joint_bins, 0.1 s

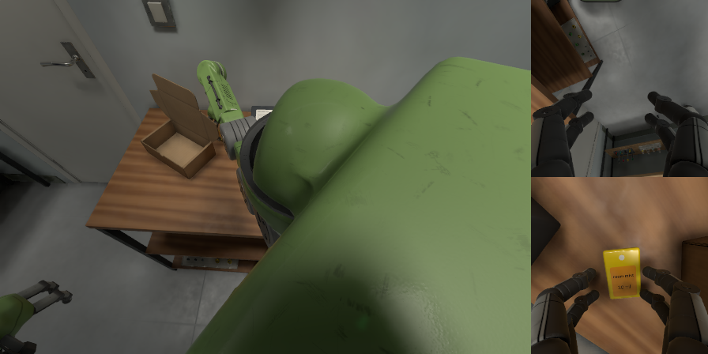R joints 41 42 26 29 41 -120 -73, 525 -589 829, 0 0 -100, 30 95 0, 65, tips 18 -40 147, 18 41 148, -18 38 147, -18 -40 147. L joints -8 -29 91 61 51 -139 -31, 502 148 931, 26 0 -97, 2 100 1, 78, tips 18 47 146, 18 -47 146, -18 -47 146, -18 47 146. Torso joints 647. Base. Head -63 56. Camera 65 -66 1481, 25 -50 -83, -89 -45 0

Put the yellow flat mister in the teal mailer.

128 127 127 129 127 130 126 130 128 128 128 128 128 128 128 128 128 128 128 128 128 128 128 128 128 128 128 159 128 128 128 128 128 128 128 128 128 128 128 128 128 128 128 128 128 128
